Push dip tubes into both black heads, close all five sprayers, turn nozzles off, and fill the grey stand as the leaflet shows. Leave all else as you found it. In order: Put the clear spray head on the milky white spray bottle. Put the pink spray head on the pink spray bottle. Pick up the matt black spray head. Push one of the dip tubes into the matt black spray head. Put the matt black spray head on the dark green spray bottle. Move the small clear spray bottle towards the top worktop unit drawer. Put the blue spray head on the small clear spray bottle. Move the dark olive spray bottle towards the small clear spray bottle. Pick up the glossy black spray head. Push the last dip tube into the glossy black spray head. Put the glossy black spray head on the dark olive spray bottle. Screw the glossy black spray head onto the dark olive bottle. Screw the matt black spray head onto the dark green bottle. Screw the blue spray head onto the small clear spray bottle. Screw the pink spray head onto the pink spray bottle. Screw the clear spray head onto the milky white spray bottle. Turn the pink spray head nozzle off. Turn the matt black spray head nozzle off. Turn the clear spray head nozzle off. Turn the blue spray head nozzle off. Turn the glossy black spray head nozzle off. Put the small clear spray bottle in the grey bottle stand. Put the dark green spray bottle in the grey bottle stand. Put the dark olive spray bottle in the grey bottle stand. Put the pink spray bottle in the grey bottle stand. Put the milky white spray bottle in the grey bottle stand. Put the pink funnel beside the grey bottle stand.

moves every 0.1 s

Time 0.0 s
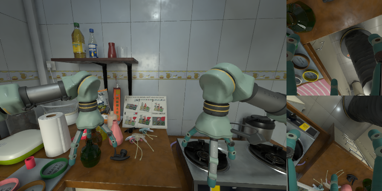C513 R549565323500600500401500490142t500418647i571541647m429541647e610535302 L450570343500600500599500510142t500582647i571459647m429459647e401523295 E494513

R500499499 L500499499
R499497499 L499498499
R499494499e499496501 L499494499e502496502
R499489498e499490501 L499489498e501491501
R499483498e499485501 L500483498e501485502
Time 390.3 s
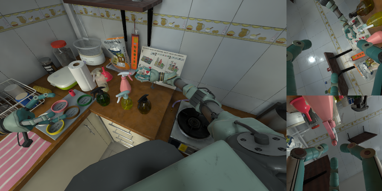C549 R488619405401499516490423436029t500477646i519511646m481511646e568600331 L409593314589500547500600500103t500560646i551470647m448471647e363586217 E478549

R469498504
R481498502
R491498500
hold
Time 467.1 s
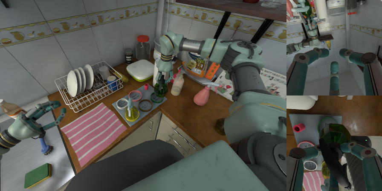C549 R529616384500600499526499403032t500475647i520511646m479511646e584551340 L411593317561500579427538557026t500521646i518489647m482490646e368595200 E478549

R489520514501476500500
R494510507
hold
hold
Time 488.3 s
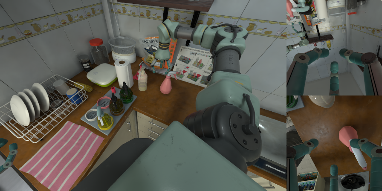C549 R531608405500600499595500533074t500455647i538523647m461522646e577543353 L386593280528500596411538526026t500521646i518489647m482490646e388595155 E456549

R558495531
R542496521500501500500
R522497510
R507498502
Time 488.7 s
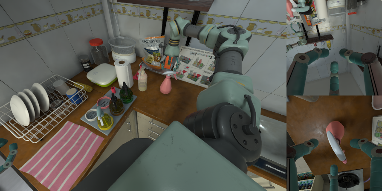C549 R544608412500600499595501532074t500455647i538523647m461522646e580544352 L386593280528500596411538526026t500521646i518489647m482490646e388595155 E456549

hold
hold
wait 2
R500498498
hold
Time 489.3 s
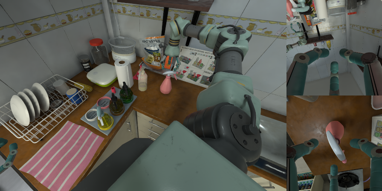C549 R544608412500600499595500532074t500455647i538523647m461522646e580544352 L386593280528500596411538526026t500521646i518489647m482490646e388595155 E456549

R499498497
hold
hold
hold
hold
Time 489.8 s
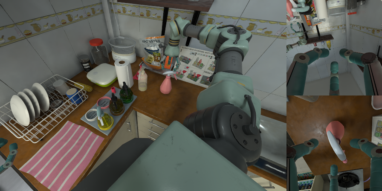C549 R544607412500600499595500532074t500455647i538523647m461522646e580544352 L386593280528500596411538526026t500521646i518489647m482490646e388595155 E456549

R503514499501500500500
R505529499
R506540499
R504539499
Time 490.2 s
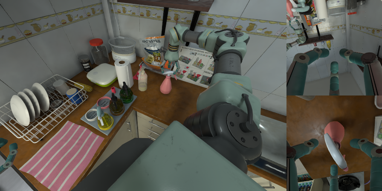C549 R545617412500600500595500532074t500455647i538523647m461522646e580546352 L386593280528500596411538526026t500521646i518489647m482490646e388595155 E456549

R503533499
R501526498501501501500
R500515498
hold
